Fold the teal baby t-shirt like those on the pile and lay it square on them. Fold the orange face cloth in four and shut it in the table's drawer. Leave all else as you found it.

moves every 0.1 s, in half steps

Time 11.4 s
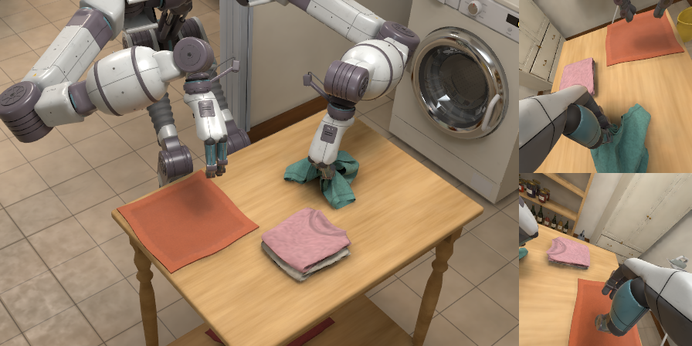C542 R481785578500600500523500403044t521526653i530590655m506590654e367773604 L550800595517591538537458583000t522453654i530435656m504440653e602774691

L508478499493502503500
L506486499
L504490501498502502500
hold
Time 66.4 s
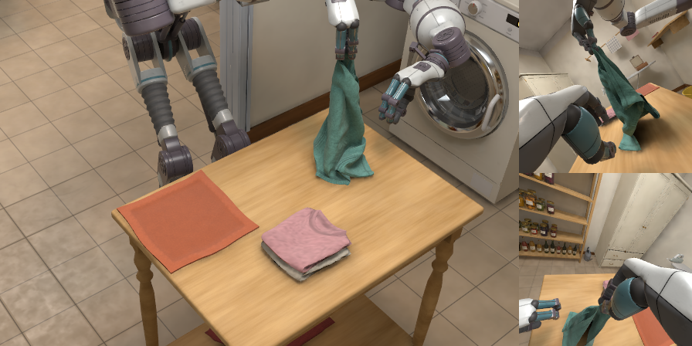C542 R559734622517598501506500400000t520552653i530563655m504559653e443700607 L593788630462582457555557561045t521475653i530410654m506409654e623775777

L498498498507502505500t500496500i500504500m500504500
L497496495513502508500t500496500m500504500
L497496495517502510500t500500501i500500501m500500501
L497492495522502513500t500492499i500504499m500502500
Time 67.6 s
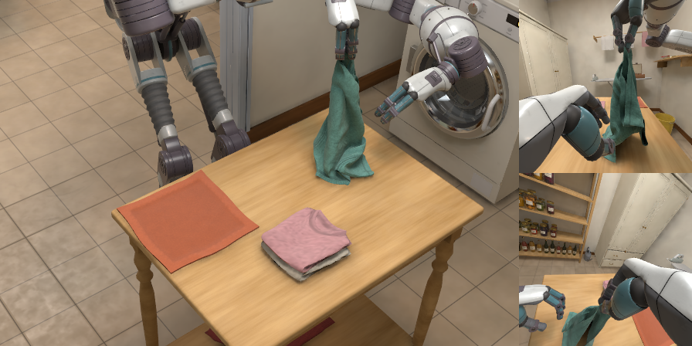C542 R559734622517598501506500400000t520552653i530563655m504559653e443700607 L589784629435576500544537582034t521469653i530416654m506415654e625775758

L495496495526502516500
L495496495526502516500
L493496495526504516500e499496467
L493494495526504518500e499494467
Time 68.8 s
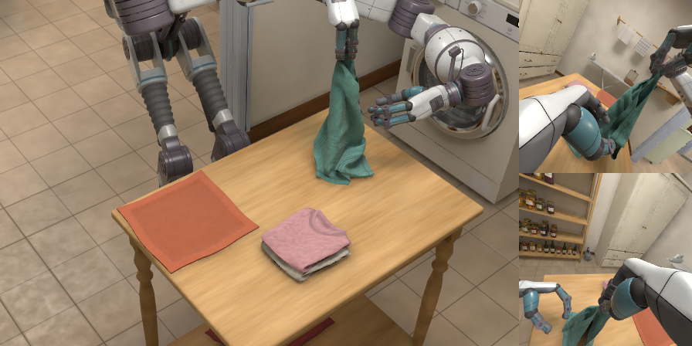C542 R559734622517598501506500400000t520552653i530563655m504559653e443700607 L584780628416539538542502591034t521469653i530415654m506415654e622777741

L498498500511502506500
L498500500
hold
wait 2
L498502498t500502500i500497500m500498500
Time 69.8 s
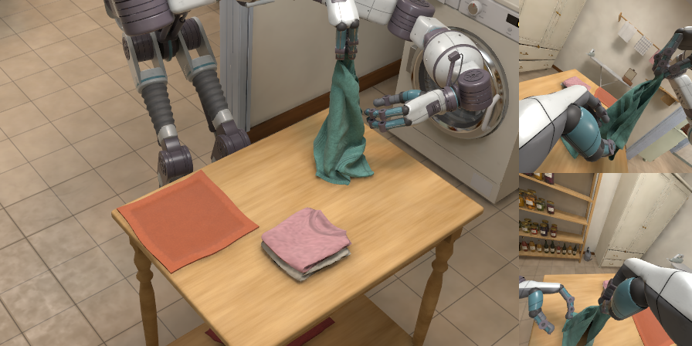C542 R559734622517598501506500400000t520552653i530563655m504559653e443700607 L582781627417536542545500589038t521471653i530413654m506413654e622777737

L479508491500506500500
L479510493500508500500
L480508497500508500500
L484506500500506500500
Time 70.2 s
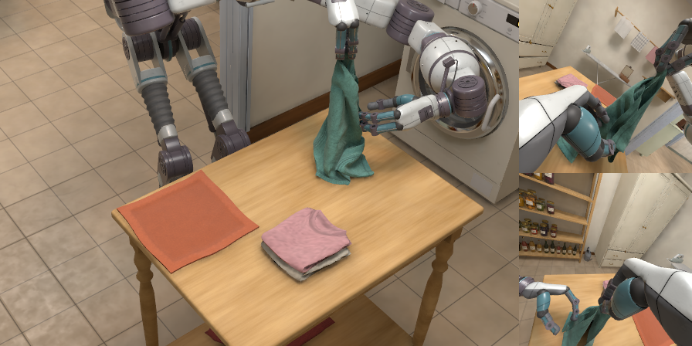C542 R559734622517598501506500400000t520552653i530563655m504559653e443700607 L577783626419536546550500587038t521471653i530413654m506413654e620779734

L485504504500504500500
L485504506
L484504510
L484502514
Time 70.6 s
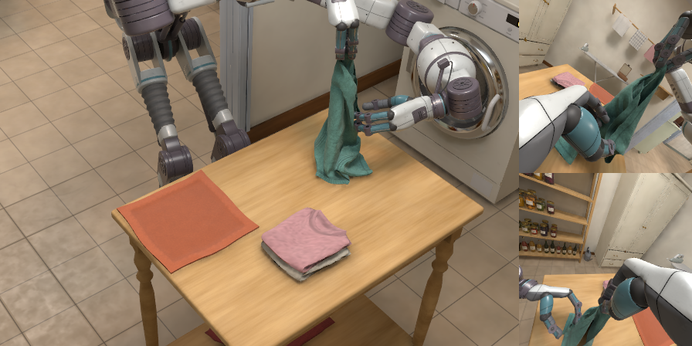C542 R559734622517598501506500400000t520552653i530563655m504559653e443700607 L574784627420536548551500586038t521471653i530413654m506413654e620780734

L484502516
L484502514
L486502512
L490500511e504494513
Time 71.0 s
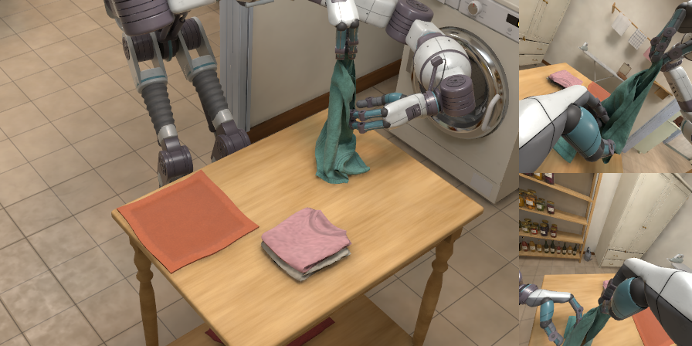C542 R559734622517598501506500400000t520552653i530563655m504559653e443700606 L571784630420536548551500586038t521471653i530413654m506413654e621780738

L495500509
hold
hold
hold
L498500500
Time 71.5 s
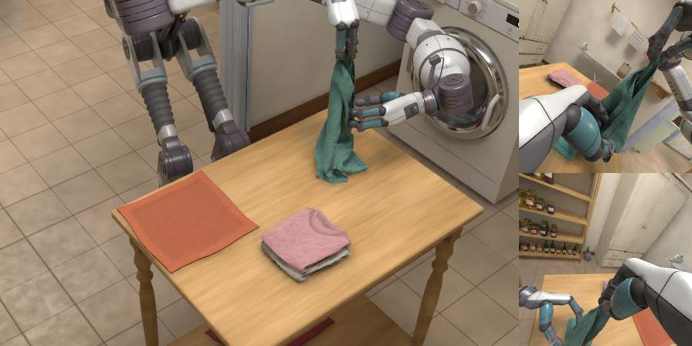C542 R559734622517598501506500400000t520552653i530563655m504559653e443700607 L570784631420536548551500586038t521471653i530413654m506413654e621779739

hold
hold
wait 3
Lt500496500i500502500m500503500
L496500501t500495500i500504500m500505500
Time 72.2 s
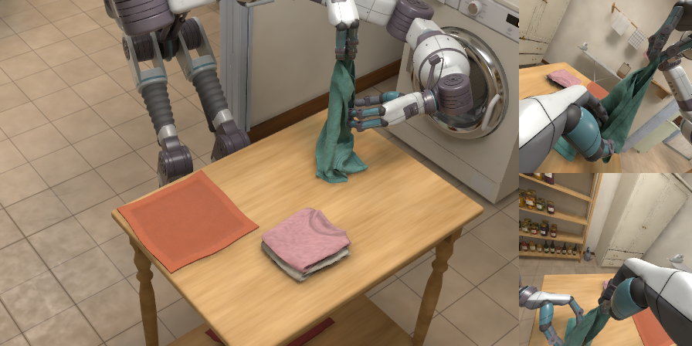C542 R559734622517598501506500400000t520552653i530563655m504559653e443700607 L570784631420536548551500586037t521470653i530413654m506413654e621779739

L495502503t500495500
L495502503t500496500i500504500m500505500
Lt500496500i500504500m500505500
Li500504500
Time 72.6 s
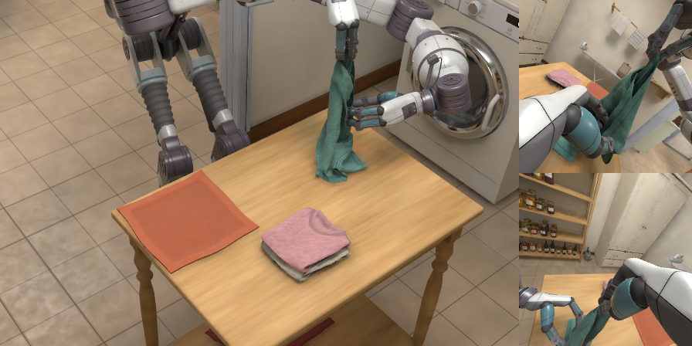C542 R559734622517598501506500400000t520552653i530563655m504559653e443700607 L569784632420536548551500586025t522464653i530418654m506420654e622780740

Lt500496500i500504500m500505500
Lt500496500i500504500m500505500
Lt500496500i500504500m500505500
Lt500496500i500504500m500505500
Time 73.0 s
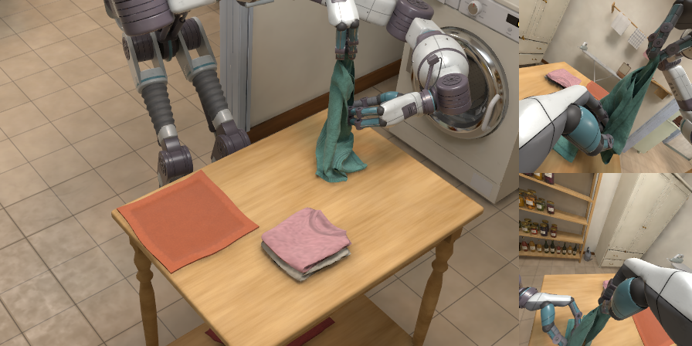C542 R559734622517598501506500400000t520552653i530563655m504559653e443700607 L569784632420536548551500586015t522460653i530423654m506426654e621780740

Lt500496500i500504500m500505500
Lt500496500i500504500m500505500
Lt500496500i500505500m500505500
Lt499496500i500505500m500505500
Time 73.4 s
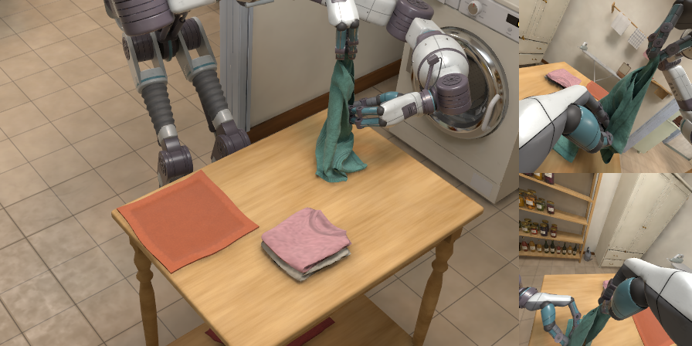C542 R559734622517598501506500400000t520552653i530563655m504559653e443700607 L569784632420536548551500586005t522455653i530428655m506432655e621780740

Lt499496500i500505500m500505500
Lt500496500i500505500m500505500
Lt500495500i500505500m500505500
Lt500495500i500506500
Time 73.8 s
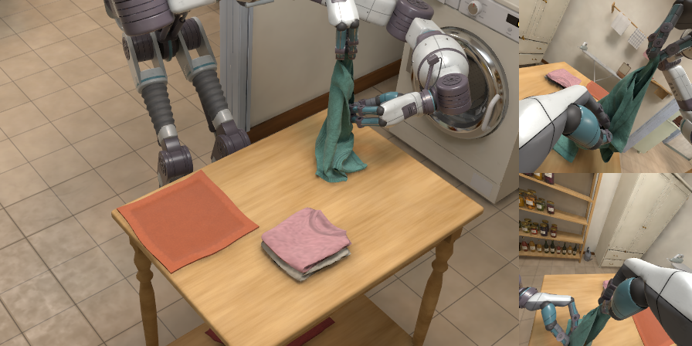C542 R559734622517598501506500400000t520552653i530563655m504559653e443700607 L569784632420536548551500586000t521452654i530433655m506437655e621780740

Lt500494499i500507499
Lt501492498i500506498m500503499
Lt502477491i499516493m500507496
Lt504464484i498524489m501511494
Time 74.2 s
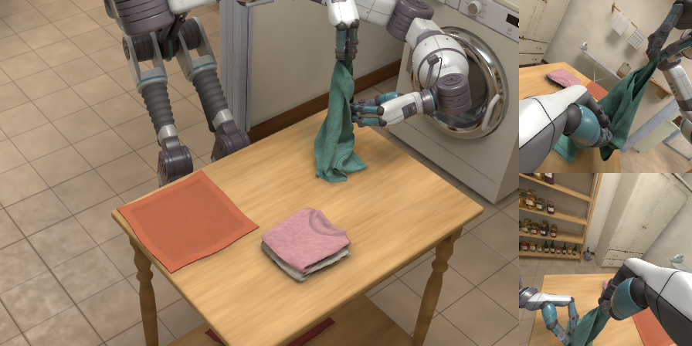C542 R559734622517598501506500400000t520552653i530563655m504559653e443700607 L569784632420536548551500586000t521450654i530434656m506441654e621780740

Lt505460480i498528486m501512493
Lm501510494
hold
hold
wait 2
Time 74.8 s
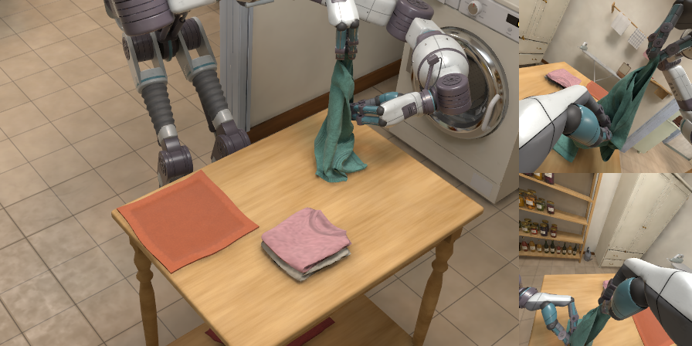C542 R559734622517598501506500400000t520552653i530563655m504559653e443700607 L569784632420536548551500586000t521448653i531435655m508442653e621780740

L503498494498502498500
R498498500500502500500 L508496489
R496498501500504498500 L513494480497504495500
R493498503 L518492472495504493500
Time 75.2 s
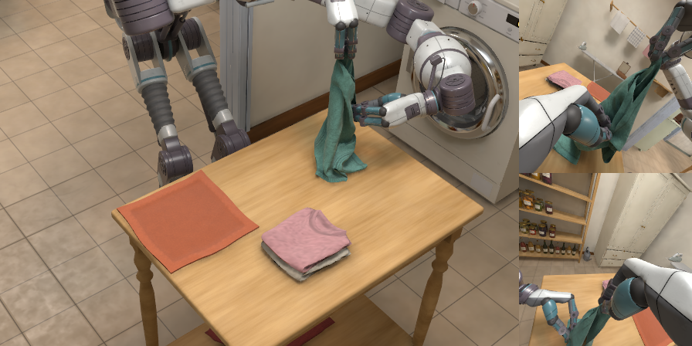C542 R559734623518598500504500400000t520552653i530563655m504559653e443700607 L571783629422539549553500585000t521448653i531435655m508442653e621779737

R493498503500504498500 L521486465494506489500
R492496503500504498500 L522482459494508489500
R489496505503506496500 L520480456492508489500e489476438
R487496504503506496500 L518478458492508489500e489472440
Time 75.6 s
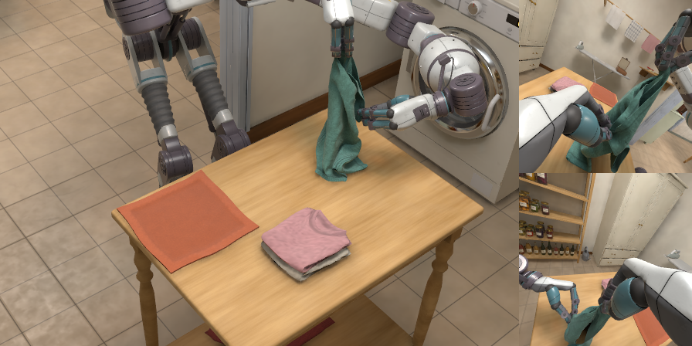C542 R557733623520598501501500400000t520552653i530563655m504559653e441700606 L576780620427547550557501582000t521448653i531435655m508442653e619776725

R487496504501506496500 L514474460490508486500e488470444
R487496506499506496500 L510474461490508484500e488468446
R485496508501508496500 L508470461488508482500
R483496508501508496500 L504464460486508482500
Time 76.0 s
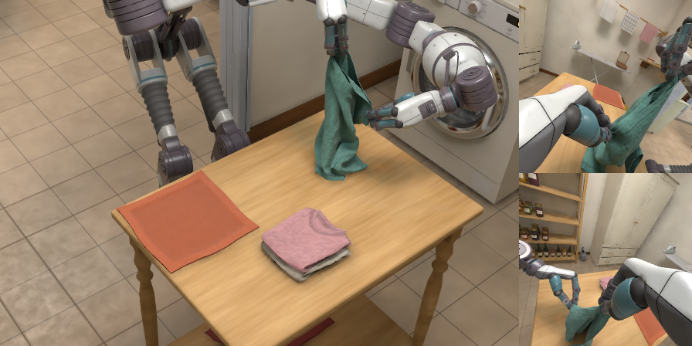C542 R554732625524597499496500400000t520552653i530563655m504559653e440699606 L579775612436558550562500578000t521448653i531435655m508442653e616769714

R481496507501508496500 L500462460486508484500
R479498507499508496500 L498462459486508484500
R481496507499508494500 L497460463488508484500
R483496508501508494500 L495458467488508484500
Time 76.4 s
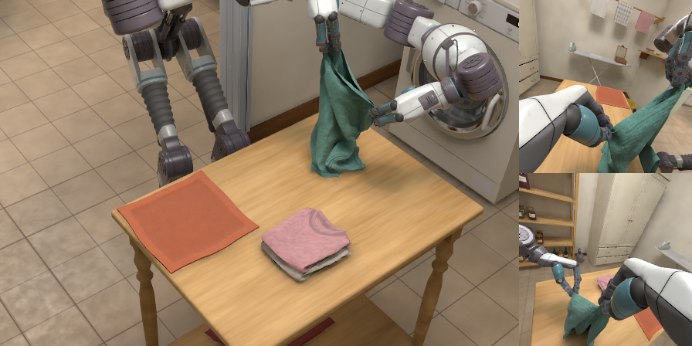C542 R550732626527596497490500400000t520552653i530563655m504559653e437699606 L579767603446570548566500575000t521448653i531435655m508442653e612762703

R485496506501508496500 L494458469486506484500
R487498506501508496500 L496456471486506486500e486458470
R487498508499508496500e487482504 L496454473488506486500e486454472
R485496506499508496500e482474510 L496452475488506486500e484454471
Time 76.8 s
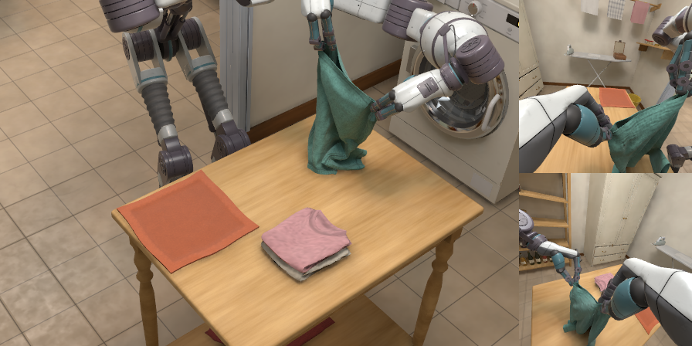C542 R547731627530595495485500401000t520552653i530563655m504559653e435697606 L578758597456579543570500572000t522448653i531435655m508442653e609753696

R485494506499508496500e482472512 L491450478486506486500e485458476
R485498506501506496500e482476510 L491450480486506486500e487460480
R487498504501506496500e487482506 L488452482488506488500e488462484
R488498502500506498500 L488452486490504488500
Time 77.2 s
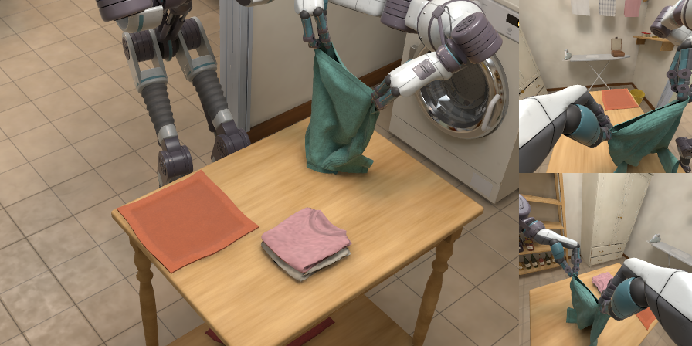C542 R544731628533594493480500402000t520552653i530563655m504559653e431692608 L576748593465586537573500568000t522448653i531435655m508442653e606745692

R490498503500504498500 L488452488490502488500
R489496505500504500500 L487450490489500490500
R489496505 L487448490489500490500
R489498505500502500500 L487450492489500490500
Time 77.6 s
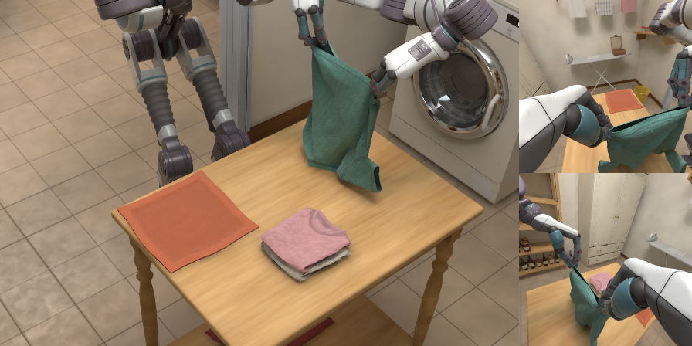C542 R542730629533594493478500403000t520552653i530563655m504559653e430692608 L574737590472591530573500568000t522448653i531435655m508442653e604738690

R490500503500502500500 L489454492491500491500
R492498501500504500500 L491462495493500493500t505462481
R496498499 L493472495495500495500
R498500500 L496482497494500497500e501484506
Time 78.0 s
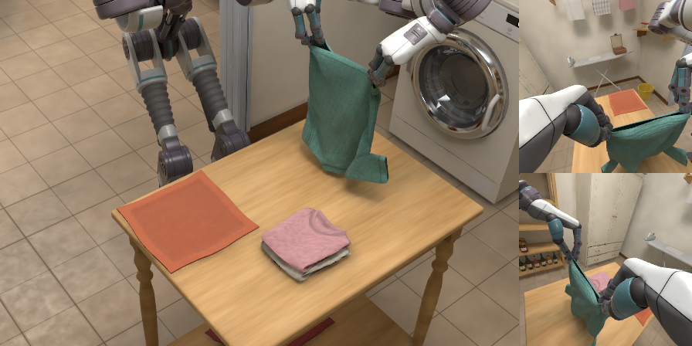C542 R541730629533594492476500403000t520552653i530563655m504559653e429691608 L572730589476594525573500568000t522448653i531434655m508442653e603733689

L498492500
hold
hold
hold
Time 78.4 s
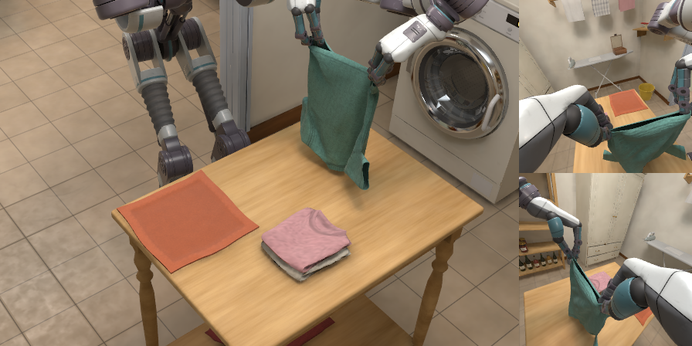C542 R540730629533594492476500403000t520552653i530563655m504559653e429691608 L572730589477594524573501568000t522448653i531434655m508442653e603732690

hold
hold
hold
hold
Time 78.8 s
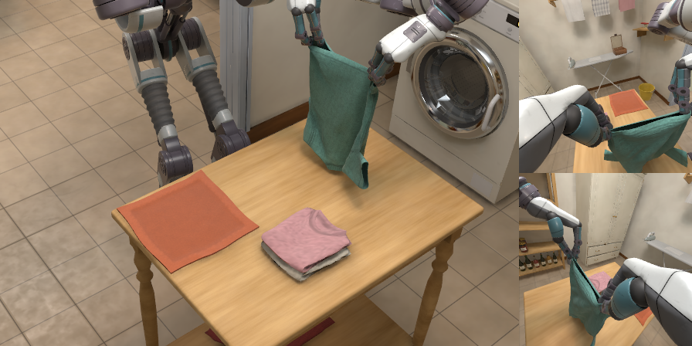C542 R540730629533594492476500403000t520552653i530563655m504559653e429691608 L572730589477594524573501568000t522448653i531434655m508442653e603732690

hold
hold
hold
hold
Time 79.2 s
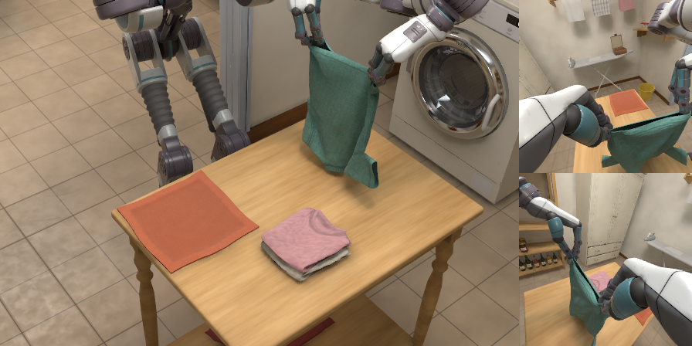C542 R540730629533594492476500403000t520552653i530563655m504559653e429691608 L572730589477594524573501568000t522448653i531434655m508442653e603732690

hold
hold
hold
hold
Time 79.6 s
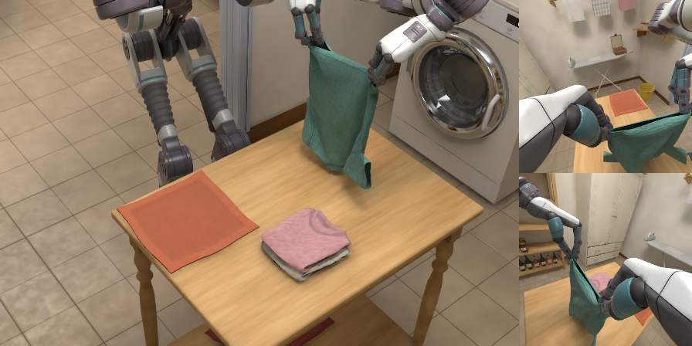C542 R540730629533594492476500403000t520552653i530563655m504559653e429691608 L572730589477594524573501568000t522448653i531434655m508442653e603732690

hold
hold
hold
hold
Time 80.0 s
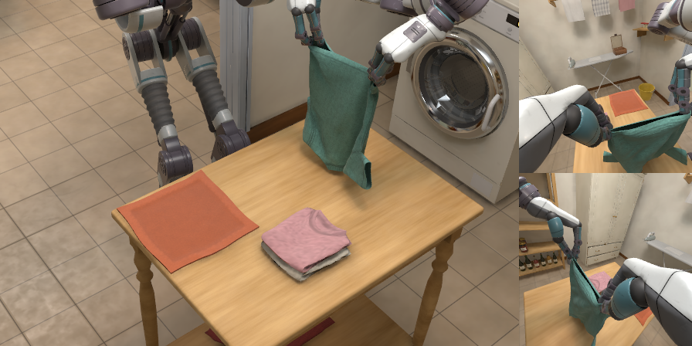C542 R540730629533594492476500403000t520552653i530563655m504559653e429691608 L572730589477594524573501568000t522448653i531434655m508442653e603732690

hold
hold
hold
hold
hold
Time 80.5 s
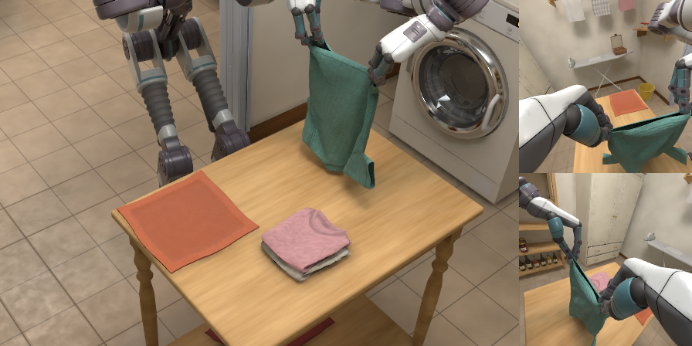C542 R540730629533594492476500403000t520552653i530563655m504559653e429691608 L572730589477594524573501568000t522448653i531434655m508442653e603732690

R494498497 L495498495
R487496492 L489496490
R478496487 L480496485
R472496482500502500500 L472496482
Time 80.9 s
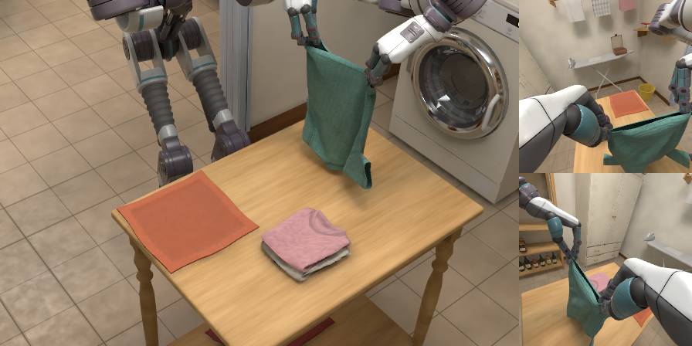C542 R537729627533594492476500403000t520552653i530563655m504559653e426692607 L570729587476594524573501568000t522448653i531434655m508442653e602731688

R465496479 L465496477
R461494474500502500500 L462494472
R457496474500502500500 L460496470502500500500
R457496474500504500500 L458498472
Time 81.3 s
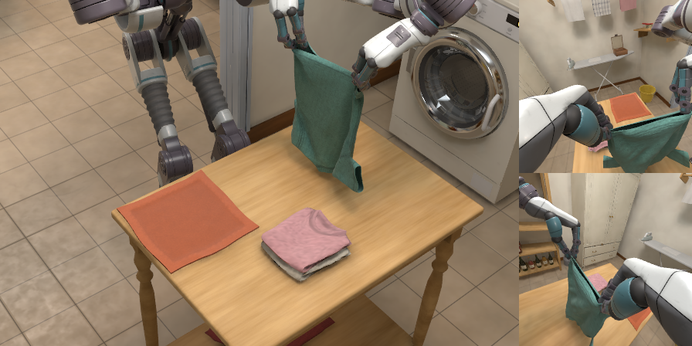C542 R529728622533594491474500403000t520552653i530563655m504559653e418693606 L561728581476594525573500568000t522448653i531434655m508442653e597730682

R460498472 L460500472e477490476
R462498472 L460500472
R458500472500502502500 L460500472
R456502471 L456502469498498498500
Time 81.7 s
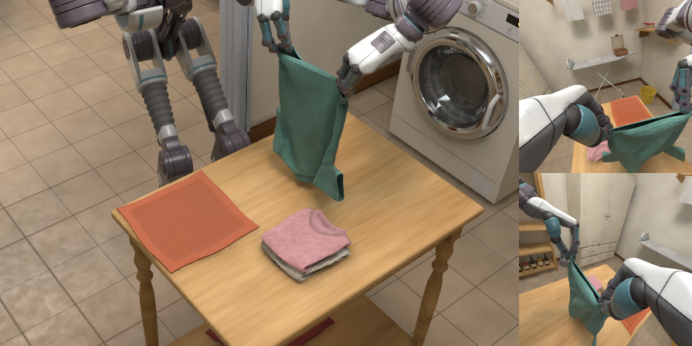C542 R520728616532594491473500404000t520552653i530563655m504559653e408696604 L553728575477594525573500568000t522448653i531434655m508442653e592729677

R454506469502502502500e447510500 L454506467
R452510467502502502500 L452510467496500497500
R456512471501502504500 L456514471e479500479
R465516477501502504500 L465514477496500497500e487498490
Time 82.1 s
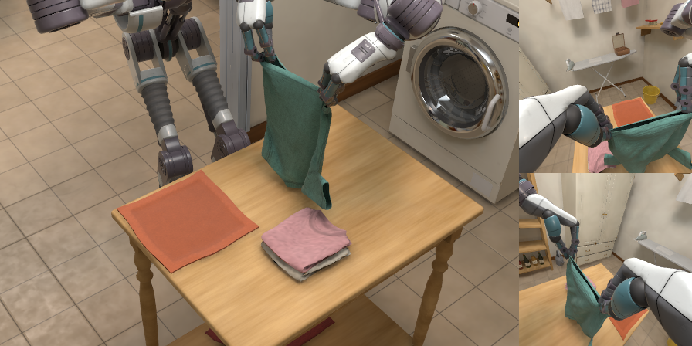C542 R511730610531595491472500404000t520552653i530563655m504559653e397699604 L543730569478595524573500568000t522448653i531434655m508442653e586728672

R485520490499504504500 L485520490496500497500
R502526500499502506500 L502528502496500499500
R516532512499502506500 L516532512494500501500
R524540518499502506500 L524540518494500501500
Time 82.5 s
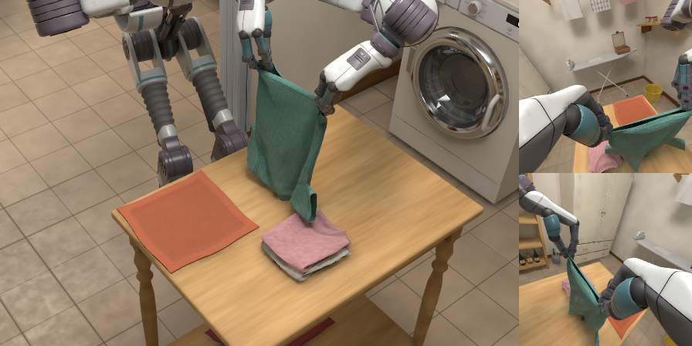C542 R511736610527596491470499405000t520552653i530563655m504559653e397700603 L544737569479596520573502568000t522448653i531434655m508442653e589732674

R527544522497502504500 L527542522494500501500
R531546525497502504500 L529544524494500499500
R531542525499502504500 L531542525494500499500
R529540524499502506500e549496499 L531540525496500501500e536528542
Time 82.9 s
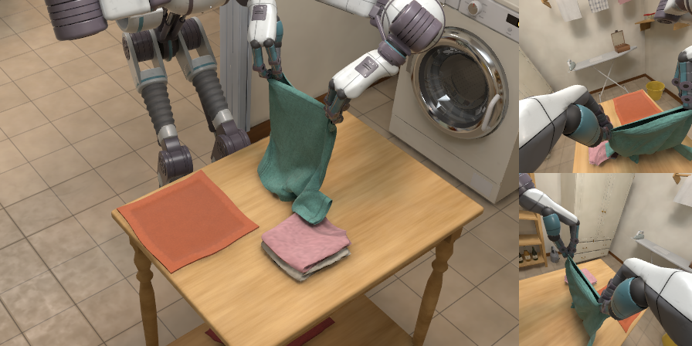C542 R517746615524596489469497405000t520552653i530563655m504559653e407702602 L549746574479597516573504568000t522448653i531434655m508442653e597740681

R529538522e541480508 L531538525495500503500e533530539
R529534522497500504500e538468514 L529534524495500503500e529530537
R529530524e543476512 L529532524496500501500
R529530524497500504500 L531530525496500501500
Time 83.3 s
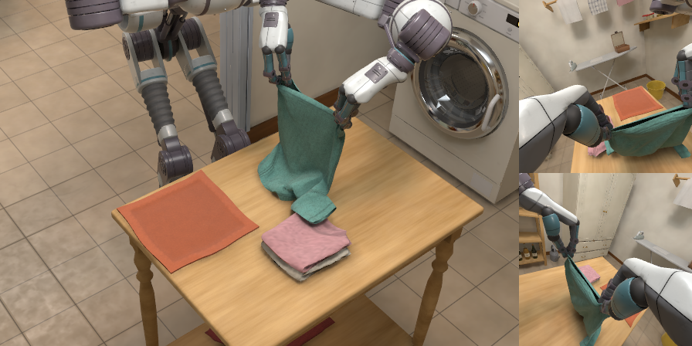C542 R523753620522597487469495405000t520552653i530563655m504559653e417697604 L556753579478597513573508568000t522448653i531434655m508442653e604746689

R531532523 L533530523495500503500
R533530523500502502500 L533532523495500503500
R533532525500502502500 L533532523496502501500
R533530525497500504500e555500508 L533530525496502501500
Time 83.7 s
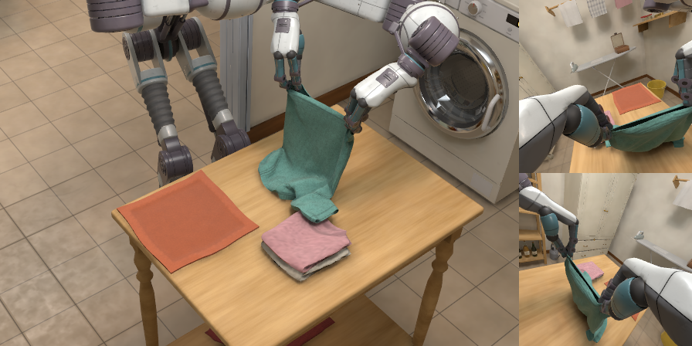C542 R530760625520597486468493405000t520552653i530563655m504559653e428698604 L563760584476597509573512567000t522448653i531434655m508442653e609752696

R533530525497500504500e554482518 L533528525495500503500
R533528525497502504500e553468526 L533530525495500503500
R531528525e551478524 L533530525496500501500
R531530523498500502500e550496515 L533532525496500501500
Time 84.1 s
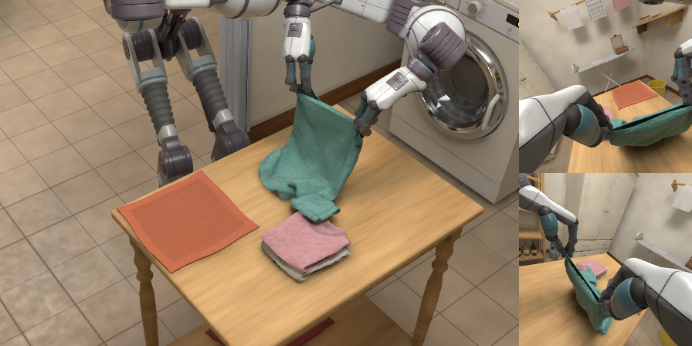C542 R537766630517597484468491406000t520552653i530563655m504559653e439694608 L569766589475597506573515567000t522448653i531434655m508442653e613757704

R531532521498500502500 L531532523494500501500
R531532521497502504500 L531532523493502503500
R531534523 L531532523495502503500e513522536
R531534525497500504500 L531534523495500503500e514518540
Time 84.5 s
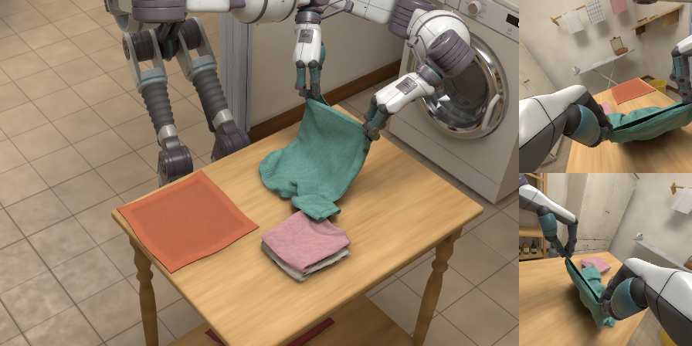C542 R544773634515597483467488406000t520552653i530563655m504559653e450696611 L576773594472596502573519566000t522448653i531434655m508442653e616763712

R529534524497500504500 L529534522493500503500
R529532524497500504500 L531534525493502503500
R529534522497500504500 L531534523493502503500
R529536520495500503500 L531534523493500503500
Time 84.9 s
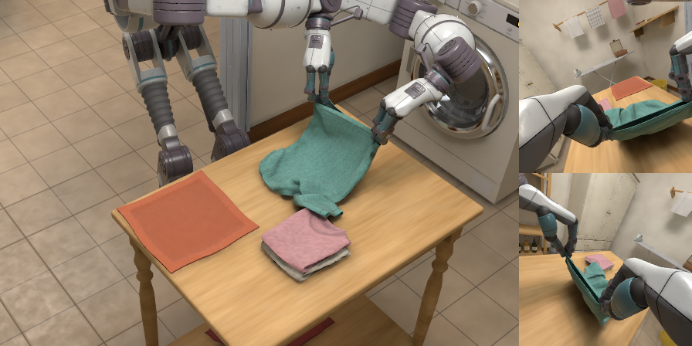C542 R550780639512597481468485406000t520552653i530563655m504559653e462700614 L582780598470595497573525564000t522448653i531434655m508442653e619767720

R529536520495500503500 L529536522493500503500
R529534522497502504500 L529534522493500503500
R529534522497502504500e551538513 L529536522493502505500
R529534522497500504500e548558505 L529536522493502503500
